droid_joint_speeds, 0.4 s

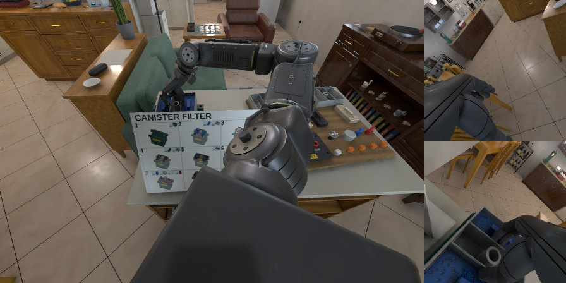R joints 49 94 -53 101 107 -56 -26, 443 -451 1008, -7 -1 -100, 87 48 -7, 40, tips 12 13 104, 19 66 105, 4 66 105, -8 36 47, -18 35 43. L joints -19 135 38 105 109 -60 44, 515 242 1244, 0 0 -100, -100 0 0, 81, tips 13 10 103, 18 -89 104, 3 -90 105, -11 -90 102, -24 -88 86. Torso joints 740. Base. Head -63 52. Camera 88 -69 1404, 28 -55 -78, -89 -45 0

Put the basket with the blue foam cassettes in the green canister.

[-0.02, -0.02, -0.02, 0.02, -0.04, 0.05, 0.03, 0.69, 0.000, 0.000, 0.000, 0.000, 0.000, 0.000, 0.000, 0.000, 0.000, 0.000, 0.000, 0.000, 0.000, 0.000, 0.000, 0.00, 0.00, 0.00, 0.00, 0.00, 0.00, 0.00, 0.00, 0.000, 0.000, 0.000, 0.000, 0.000, 0.000, 0.000, 0.000, 0.000, 0.000, 0.000, 0.000, 0.000, 0.000, 0.000, 0.000, 0.000, 0.000, 0.000, 0.00, 0.00]
